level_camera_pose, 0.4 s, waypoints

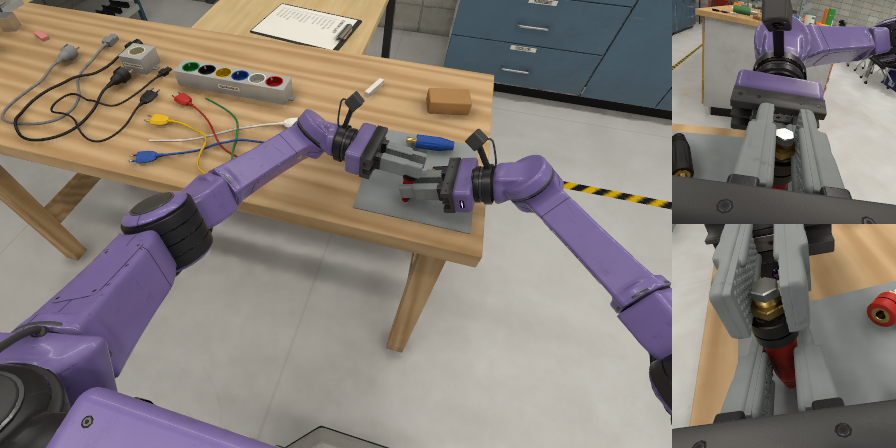R 140 535 478, -86 38 33, 36 0 93, 21. L 146 477 476, 92 0 -40, -40 -1 -92, 18. Camera 577, 0 81 59, 100 0 0
R535634370414538533536500593021 L536619369592500460460499408018

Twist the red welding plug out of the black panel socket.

R535634370407537507508500600000 L536622370592502460460498408000
